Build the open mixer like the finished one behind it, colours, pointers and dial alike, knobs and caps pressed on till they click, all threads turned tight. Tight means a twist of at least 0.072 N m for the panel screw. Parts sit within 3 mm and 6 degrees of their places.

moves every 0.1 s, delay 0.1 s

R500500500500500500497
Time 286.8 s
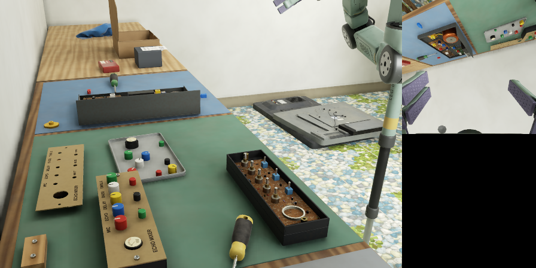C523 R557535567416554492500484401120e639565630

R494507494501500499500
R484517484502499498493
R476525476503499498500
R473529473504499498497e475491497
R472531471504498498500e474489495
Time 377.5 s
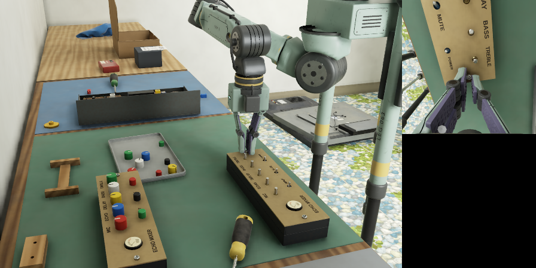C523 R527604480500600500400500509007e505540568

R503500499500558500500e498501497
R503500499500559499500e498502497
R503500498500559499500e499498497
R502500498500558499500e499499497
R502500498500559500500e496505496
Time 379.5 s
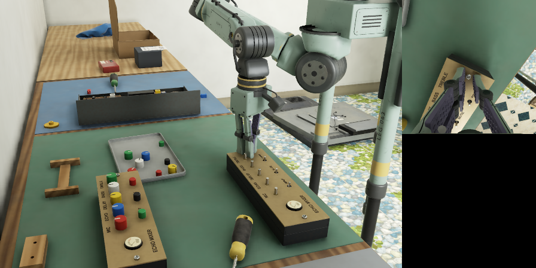C523 R528604477500600500570500571013e506535564

R501498502500463500500
R501498503500451500500
R501499503500444500500
R500500503500441500500
R500500502500442500500e491528497
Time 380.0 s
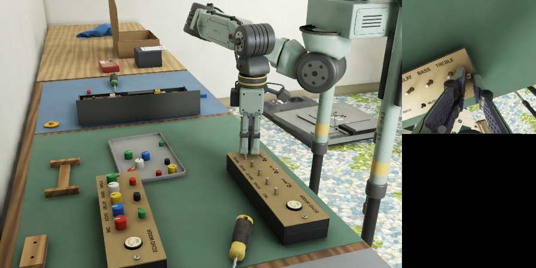C523 R529603478500600500489500599013e500549564

R499500502500441500500
R498500503500442500500e497516499
R497500502500442500500e500505501
R497500502500443501500e501501501
R497500501500441501500e500503501
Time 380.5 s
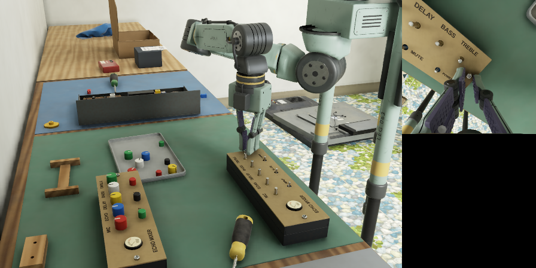C523 R528603480500600500407500537013e499557564

R497500500500441500500e502495503
R497500500501441500500e499501500
R497500499500442500500e500499499
R497501498500441500500e499502497
R497500498500441500500e500497499
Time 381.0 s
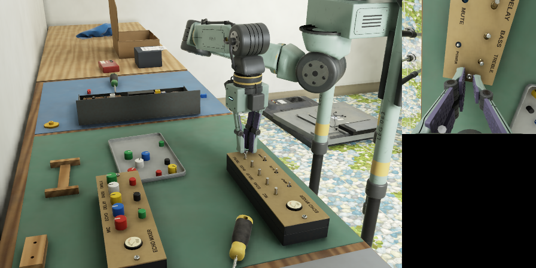C523 R526603479500600500424500435013e498557564

R499500497500442500500e498502496
R499500497500442500500e499498498
R500500497500440500500e498501496
R500499497500441500500e499496499
R501500497499442500500e499501497
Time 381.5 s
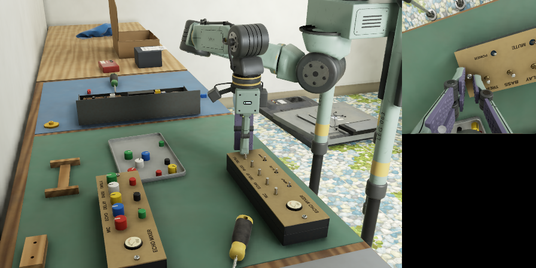C523 R526603478500600500522500402013e498556562

R501500497500442500500e498500498
R502500497500443500500e498501495
R502501498500447500500e499499499
R502502499500455500500e500497501
R502502500500470500487
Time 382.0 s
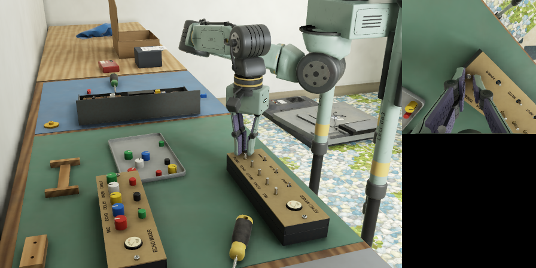C523 R526604477500600500593500463013e497556561

R501501500500486500500
hold
hold
R500500500500500500500
hold
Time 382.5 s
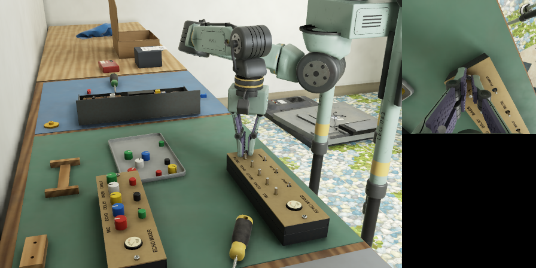C523 R527604477500600500597500475008e497557561

hold
hold
R500500500500508500500
R499500500500522500500e503490504
R498500501500537500500e507480507
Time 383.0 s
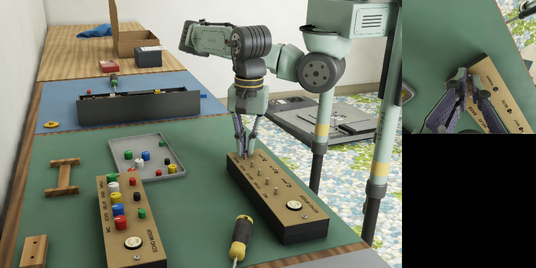C523 R526604477500600500592500462008e498555561

R498500501500549500500
R498500502500555500500e510476508
R498500502500557500500
R499500503500559500500e513472508
R499500503500558500500e509483505
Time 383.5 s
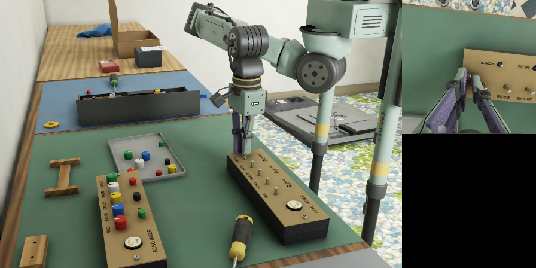C523 R526604478500600500518500402008e503542566

R500500503500558500500e506491504
R501500503500559500500e501501502
R501500503501558500500e500501502
R502500503501559500500e500501501
R502500502500560500500e501500501
